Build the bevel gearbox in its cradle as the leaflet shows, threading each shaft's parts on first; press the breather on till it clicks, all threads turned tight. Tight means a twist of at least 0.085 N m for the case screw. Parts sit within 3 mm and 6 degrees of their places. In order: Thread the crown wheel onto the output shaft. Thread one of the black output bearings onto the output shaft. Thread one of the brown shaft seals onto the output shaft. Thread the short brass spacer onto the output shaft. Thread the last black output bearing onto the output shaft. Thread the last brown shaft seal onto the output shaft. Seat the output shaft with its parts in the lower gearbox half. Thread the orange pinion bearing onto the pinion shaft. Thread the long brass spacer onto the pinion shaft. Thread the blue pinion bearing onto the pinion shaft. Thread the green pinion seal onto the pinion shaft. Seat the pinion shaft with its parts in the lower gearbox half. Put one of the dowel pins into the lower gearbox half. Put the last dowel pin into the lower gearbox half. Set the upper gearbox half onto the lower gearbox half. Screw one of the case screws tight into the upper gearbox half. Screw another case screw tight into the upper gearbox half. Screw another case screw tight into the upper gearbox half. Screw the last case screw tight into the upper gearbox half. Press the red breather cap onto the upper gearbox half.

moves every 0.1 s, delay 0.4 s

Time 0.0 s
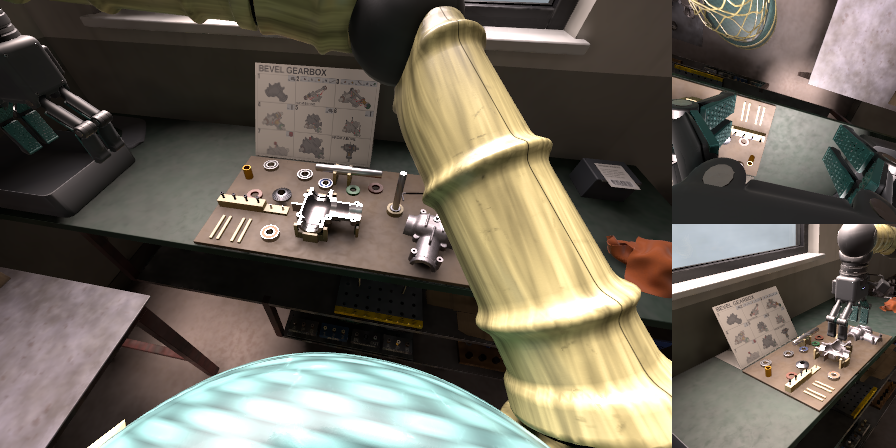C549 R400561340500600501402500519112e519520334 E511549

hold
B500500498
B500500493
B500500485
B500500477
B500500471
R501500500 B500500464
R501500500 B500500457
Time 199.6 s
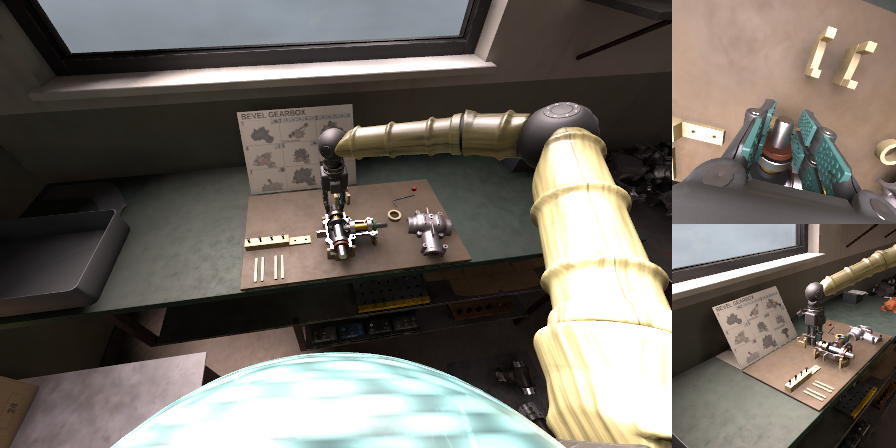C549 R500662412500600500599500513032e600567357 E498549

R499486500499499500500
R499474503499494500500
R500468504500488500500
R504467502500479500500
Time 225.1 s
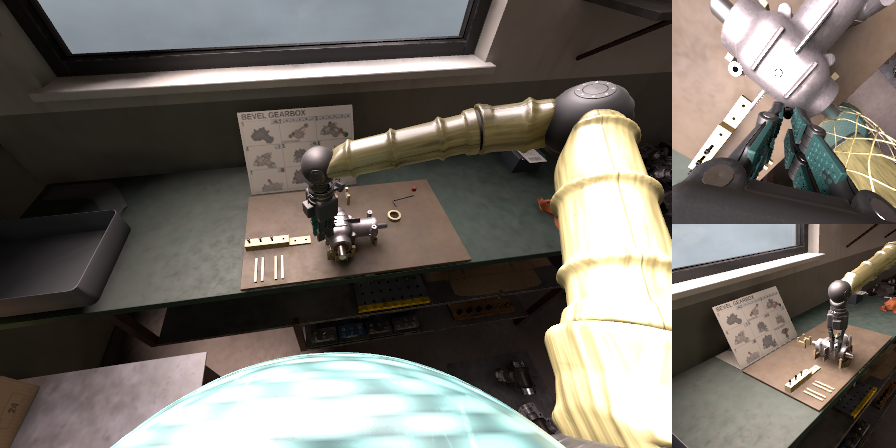C549 R492653376500600500553500415013e604558355 E498549

R512500506
R509500509
R500500507
R491500501e494503503
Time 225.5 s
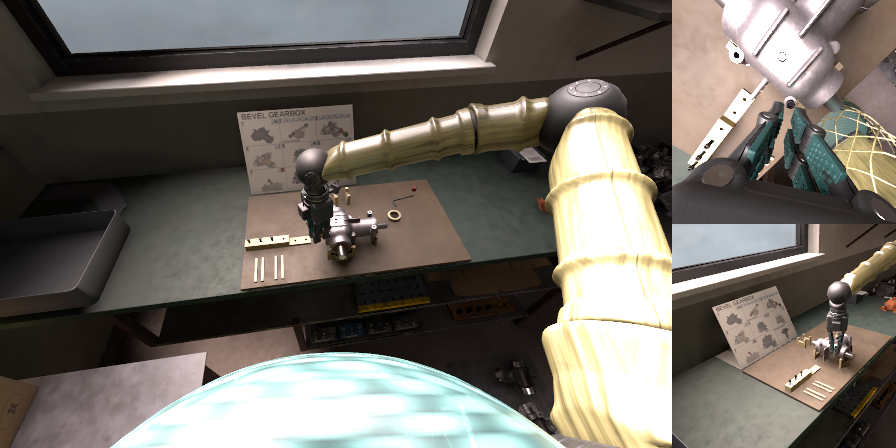C549 R490653373500600501553501415013e602558355 E498549

R487501496
R492500492
R500500493
R508500499
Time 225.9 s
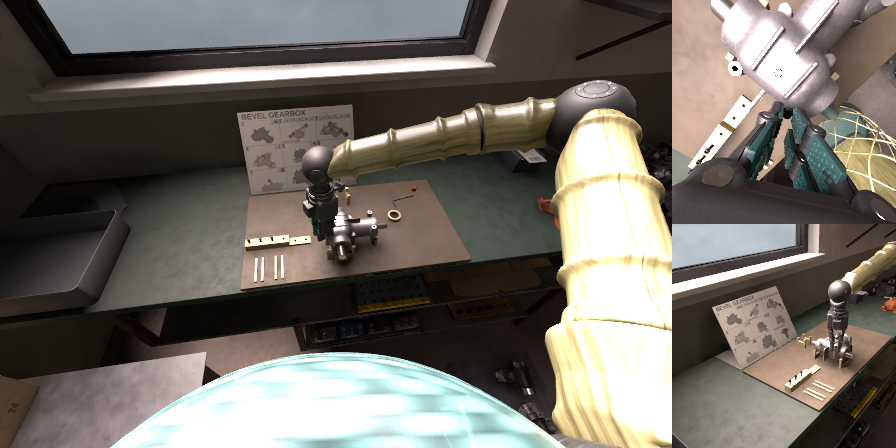C549 R492653376499600500553501415014e604558355 E498549

R512500505
R506500504
R496501500
R493502498
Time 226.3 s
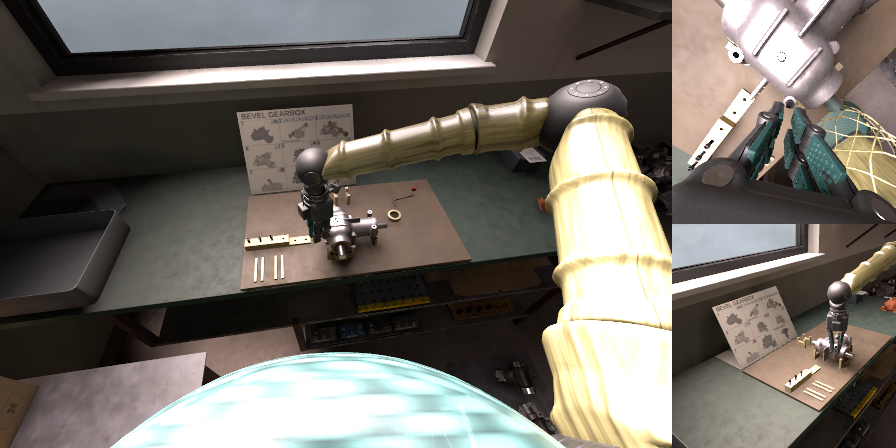C549 R490652373500600501553501415014e603558355 E498549

R496502499
hold
hold
R502501504
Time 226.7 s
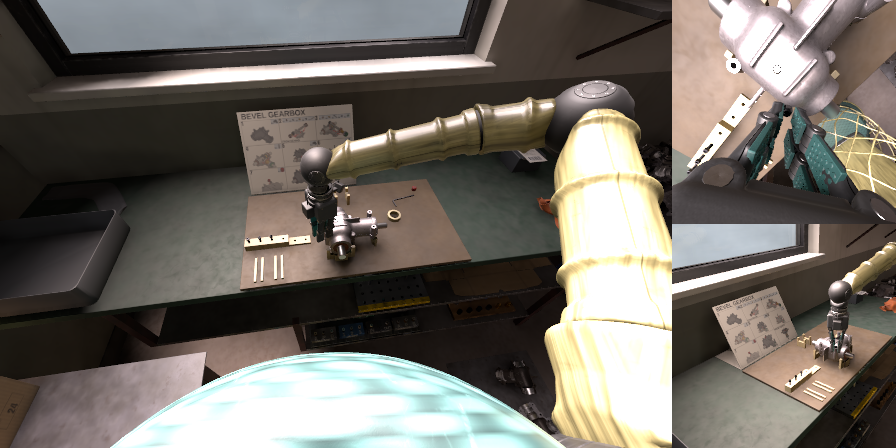C549 R491653375499600501553501415013e603558354 E498549

R504500508
R498500503
R491500497
R492500493
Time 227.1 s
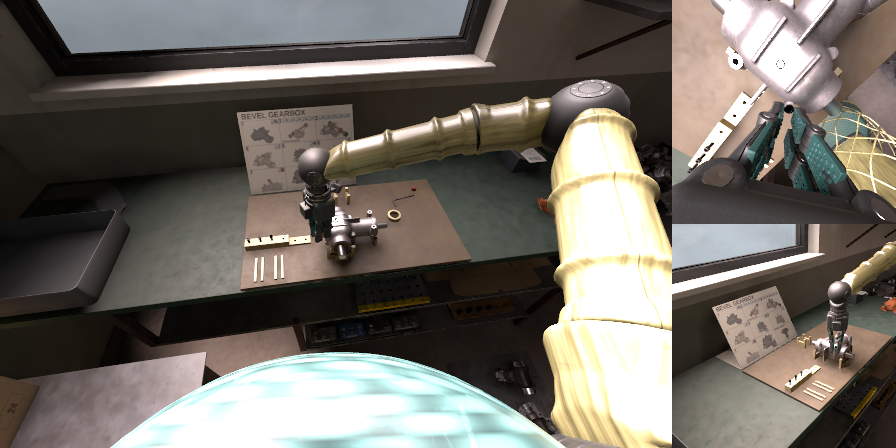C549 R490653374500600501553501415013e602558355 E498549

R498500493
R508500499
R513500506
R508500508
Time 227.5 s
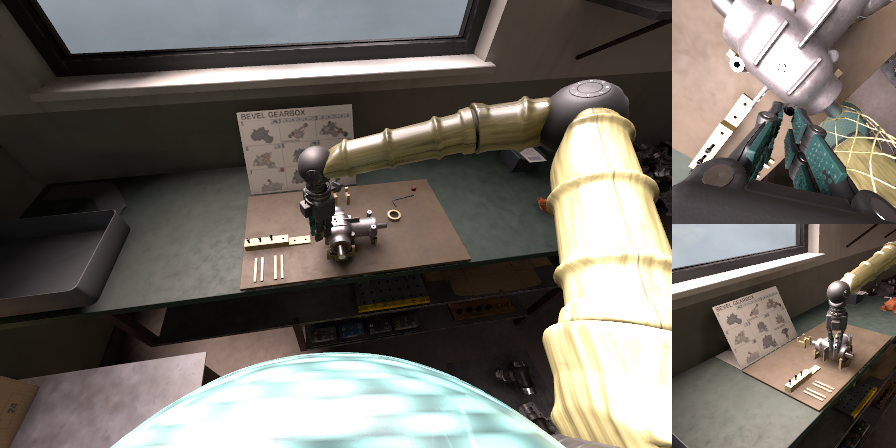C549 R489653375500600500553500415014e601558355 E498549

R499500507e499504501
R492501502
R488501496
R492501493
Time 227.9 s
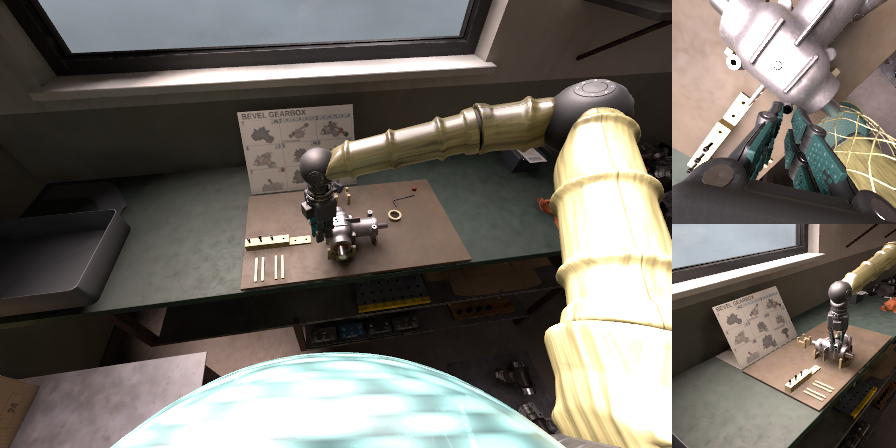C549 R492653375500600501553501415014e604557354 E498549

R499500493
R507500498
R512500505
R508500509
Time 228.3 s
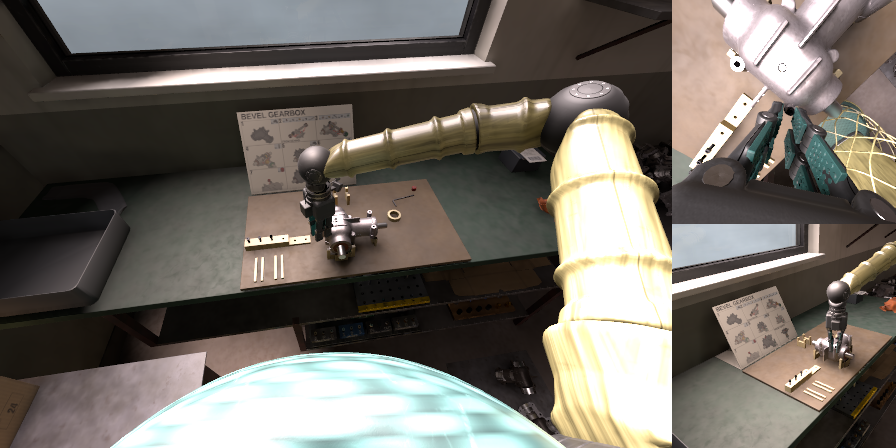C549 R489653374500600500553500415014e601558355 E498549

R500500507
R492501502
R488501497
R492501493
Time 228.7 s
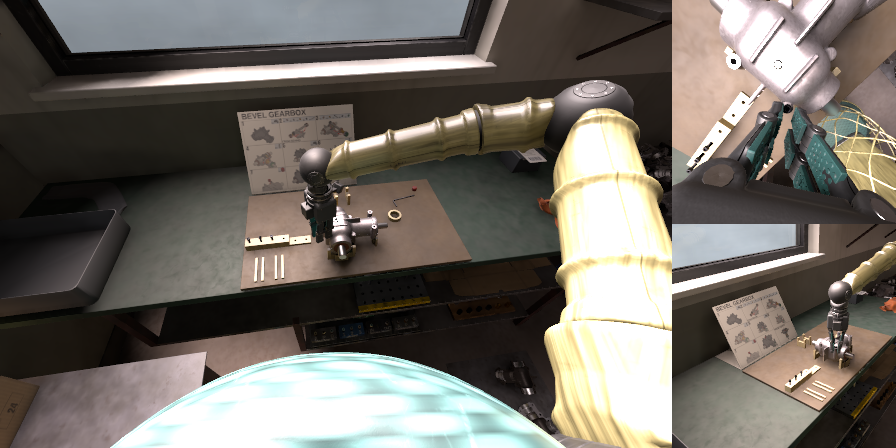C549 R492653375499600501553501415014e604558354 E498549

R499500493
R507500498
R512500505
R508500508
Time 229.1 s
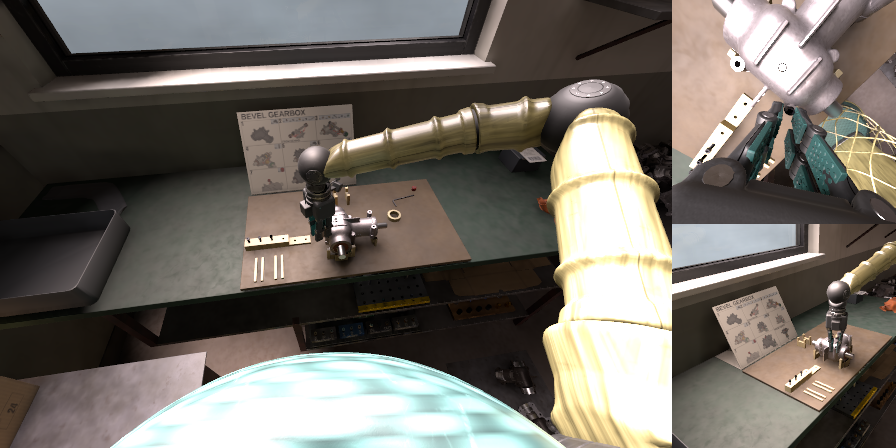C549 R490653375500600500553500415014e602558355 E498549

R499500507
R492501502e494503503
R488501496e491504504
R492501492
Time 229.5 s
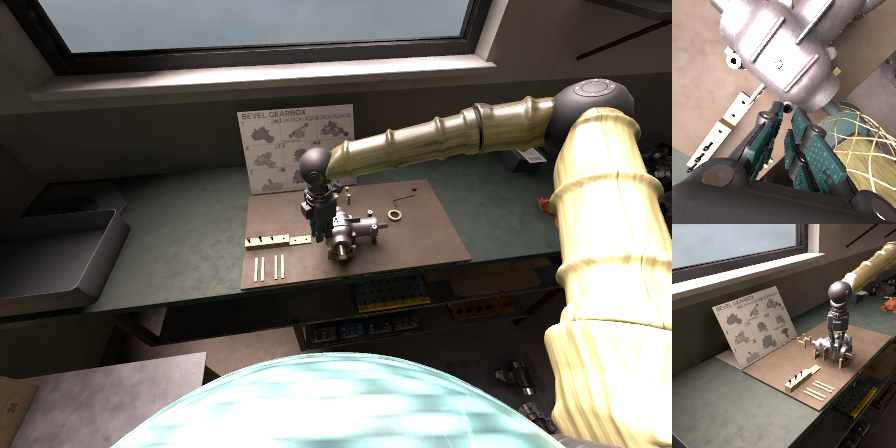C549 R492653375500600501553501415014e604557354 E498549

R499502493
R508500499
R512500505
R508500509
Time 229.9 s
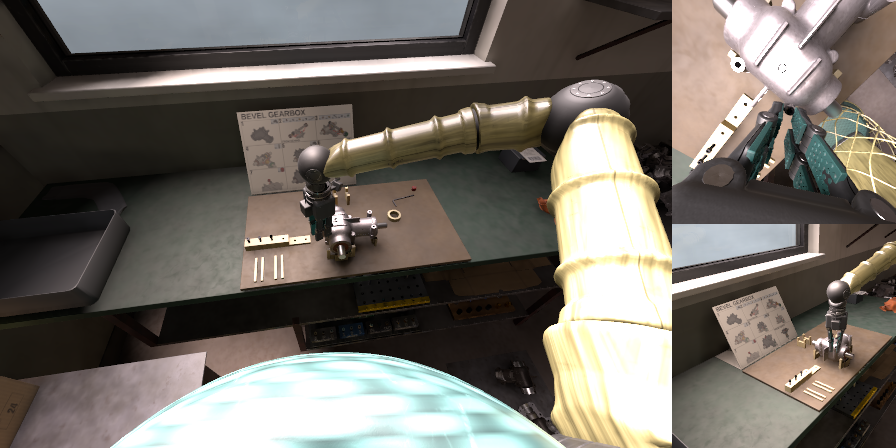C549 R490652375500600500553500415014e602558355 E498549

R500500507
R492500502
R488501496
R492501493
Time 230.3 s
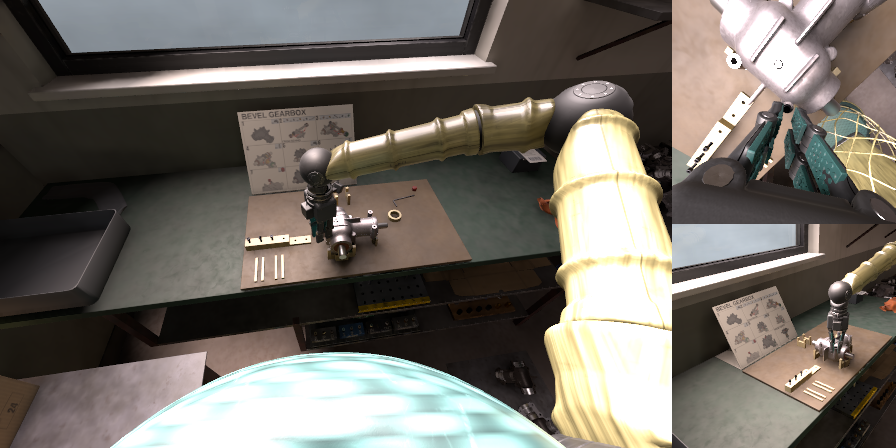C549 R492653375499600501553501415014e605558354 E498549

R500500493
R508500498
R512500506
R508500509
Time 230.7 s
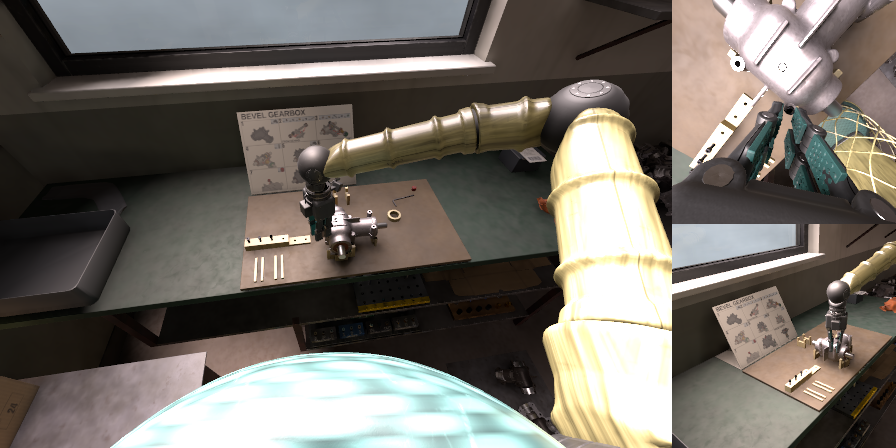C549 R490652375500600500553500415014e602558355 E498549

R499500507
R492500502
R488501496
R492500493
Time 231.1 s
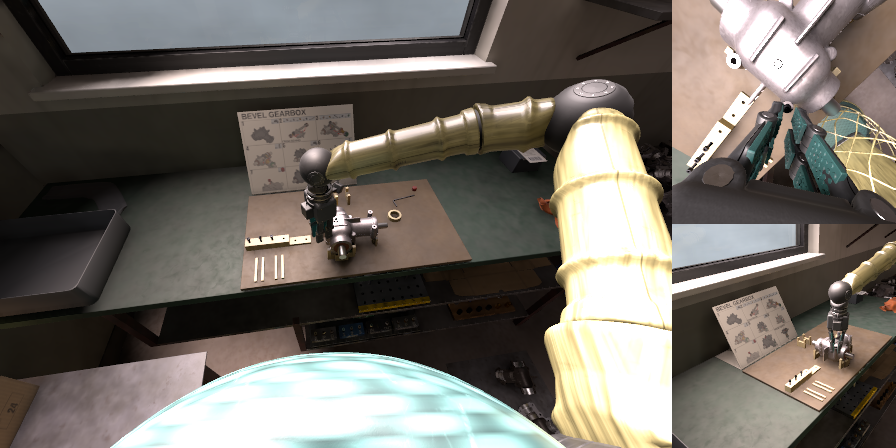C549 R492653375500600501553501415014e604557354 E498549

R499500493
R507500498e510504497
R512500505
R509500508
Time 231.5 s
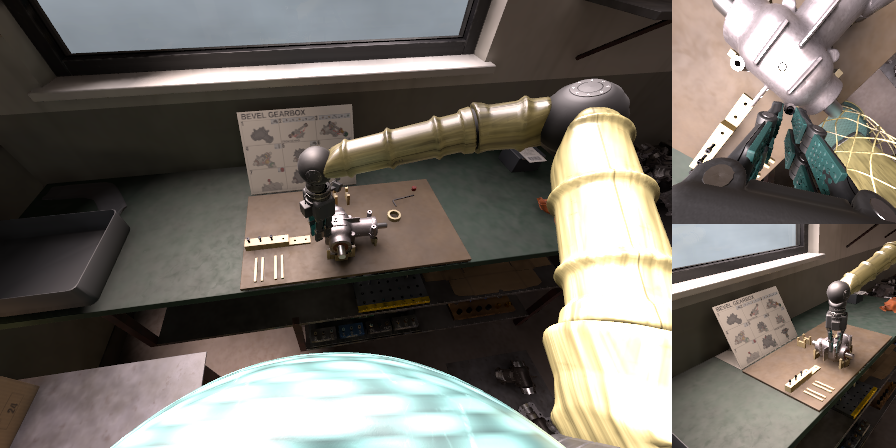C549 R490653375500600500553500415014e601557355 E498549

R500501507
R492501502
R488501496
R492501493
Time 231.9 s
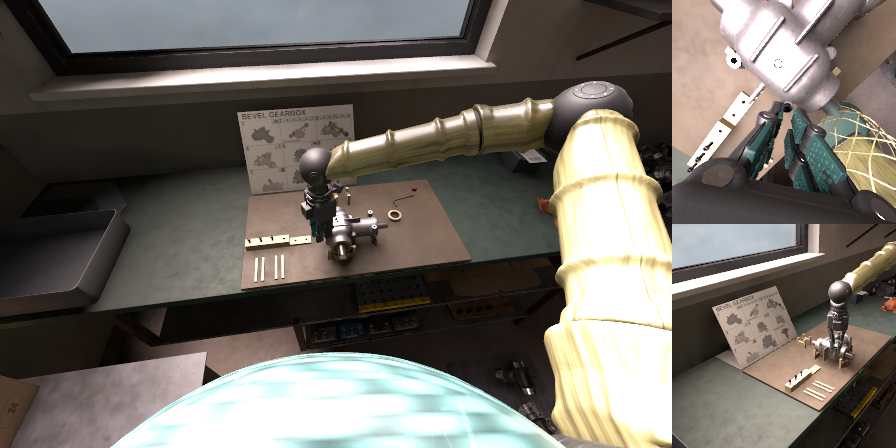C549 R492652375500600501553501415014e605558354 E498549

R500500493
R508500498
R512500505
R509500510
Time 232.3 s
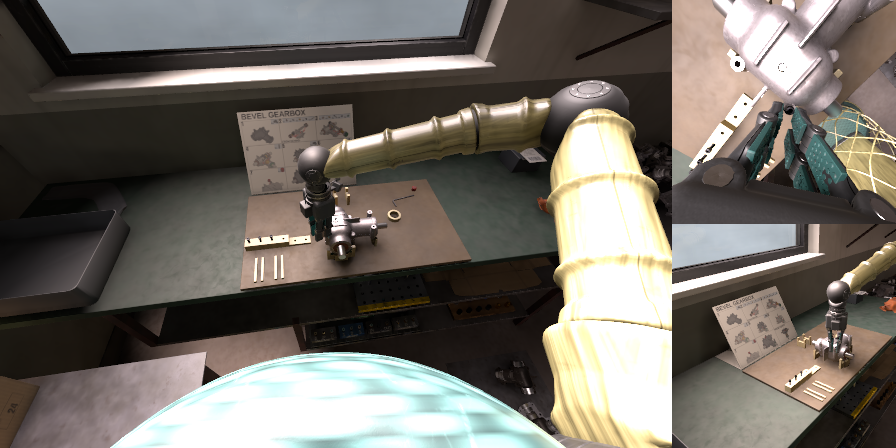C549 R490653375500600500553500415014e602558355 E498549

R504500510
R493500501
R488501497
R491501493
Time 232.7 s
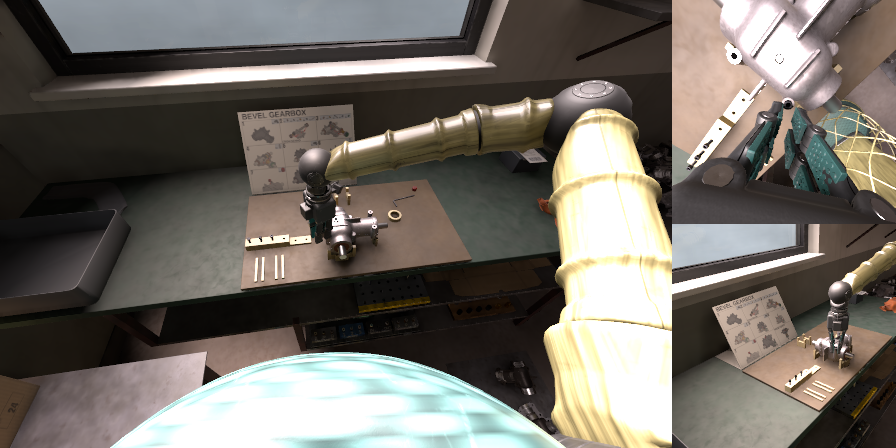C549 R491653374499600501553501415014e604558355 E498549

R499500493
R508500498
R512500505
R509500509
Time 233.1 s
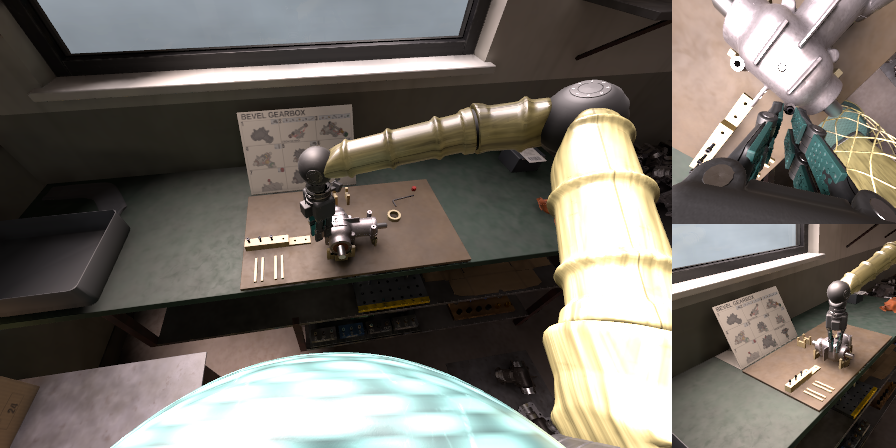C549 R489653375500600500553500415014e601557355 E498549

R500500507e499504501
R492501502
R488501496
R492501493
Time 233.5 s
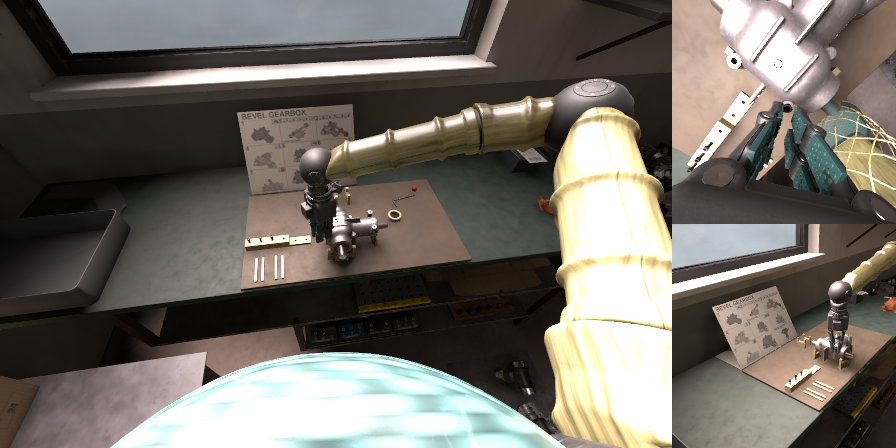C549 R492653375499600501553501415013e604557354 E498549

R499500493
R508500498
R512500504500497500500
R508501503500484500500
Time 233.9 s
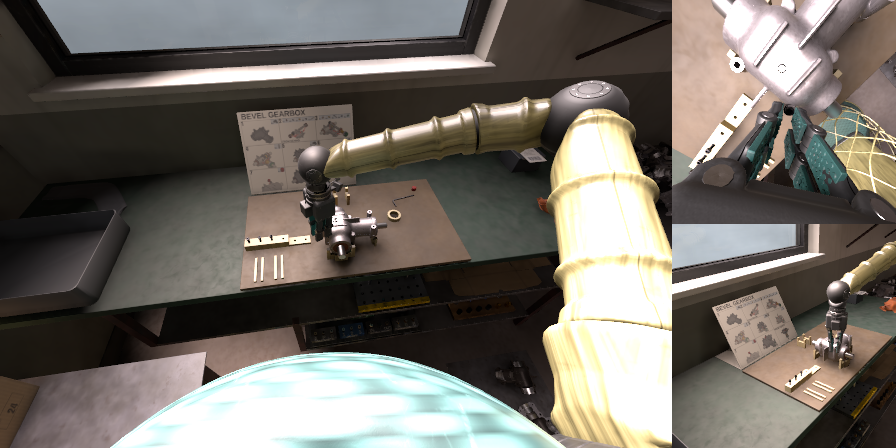C549 R490653375500600500553500415014e602558355 E498549

R500500496500470500500
R499500494500463500500e501503500
R501500496500465500500e504504499
R503500498500479500500
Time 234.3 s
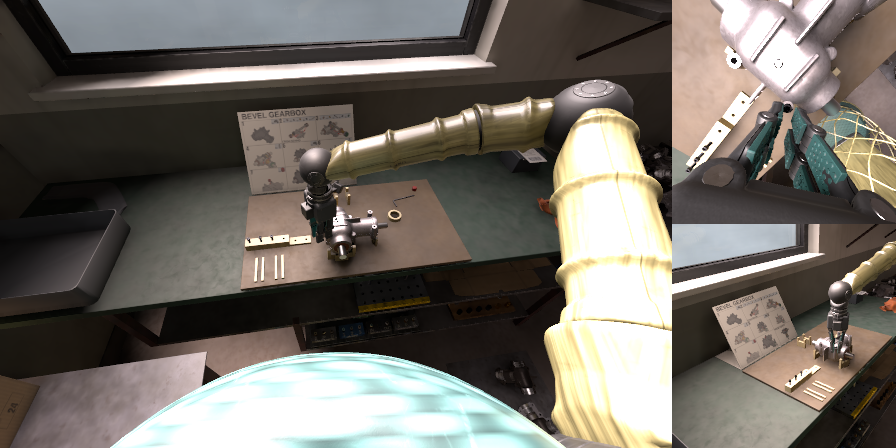C549 R492653374500600501555501416014e604558354 E498549

R502500499500493500500
hold
hold
hold
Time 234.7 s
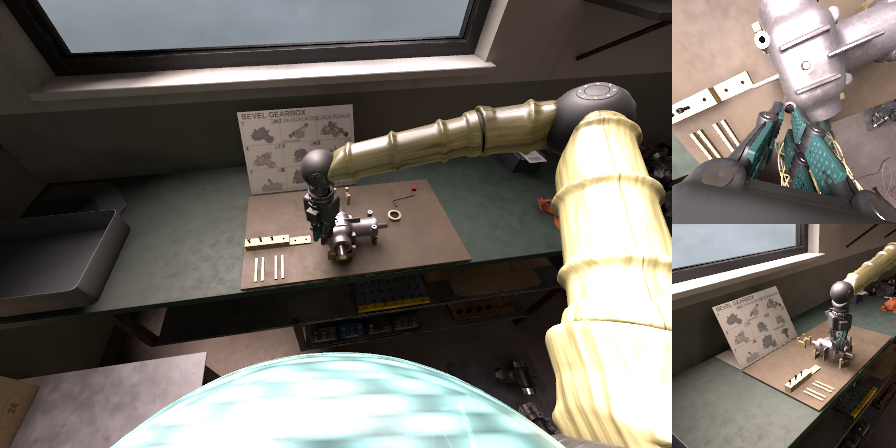C549 R492653373500600501588501453013e605558354 E498549

R500500500500500500487
hold
hold
hold
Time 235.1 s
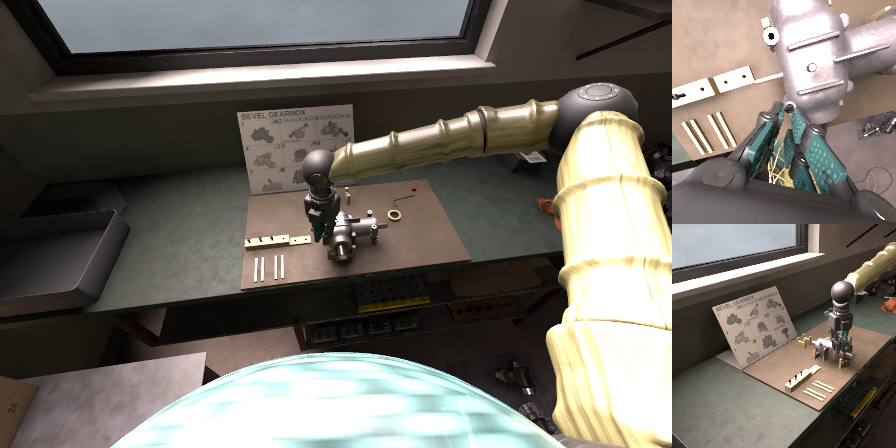C549 R493653372500600501591501458013e606558354 E498549

hold
hold
R497501503500519500500
R494501504500535500500
R495501503500526500500
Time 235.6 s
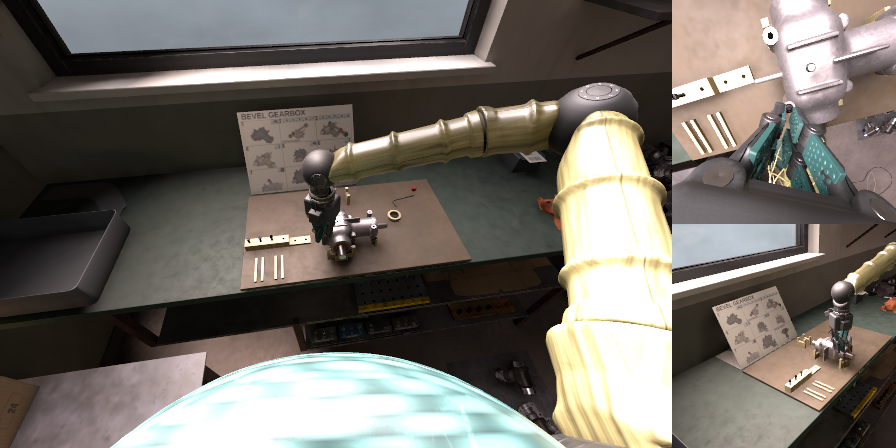C549 R493653372500600501591501458008e605558354 E498549

R498501502500510500500
hold
hold
R500501500500500501510
